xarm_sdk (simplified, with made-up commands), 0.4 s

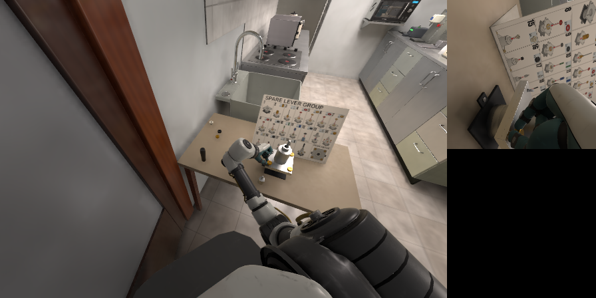R 365 -446 93, -49 -44 -75, 65 -76 2, 0, tips 20 41 121, 17 60 124, 6 44 67, -10 42 60, -22 41 52. Base. Head -29 46. Camera 88 -40 672, 58 -33 -75, -48 -88 2
arm.set_servo_cartesian([365.3, -445.8, 93.4, 178.1, 41.1, 39.5])
arm.set_gripper_position(0)
arm.move_thumb(20.0, 41.0, 121.4)
arm.move_index(17.1, 59.8, 124.4)
arm.move_middle(6.2, 43.6, 66.9)
arm.move_ring(-9.8, 41.5, 59.5)
arm.move_little(-21.9, 41.2, 52.3)
base.move(0.0, 0.0, 0.0)
head.move(-28.6, 45.8)

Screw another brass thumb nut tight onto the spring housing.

arm.set_servo_cartesian([356.2, -452.8, 91.4, 177.5, 41.7, 67.4])
arm.set_gripper_position(192)
arm.move_thumb(13.2, 21.3, 124.6)
arm.move_index(13.9, 72.3, 125.3)
arm.move_middle(6.2, 43.3, 71.8)
arm.move_ring(-9.8, 40.8, 64.1)
arm.move_little(-21.1, 38.8, 59.2)
base.move(-0.4, -0.1, -0.1)
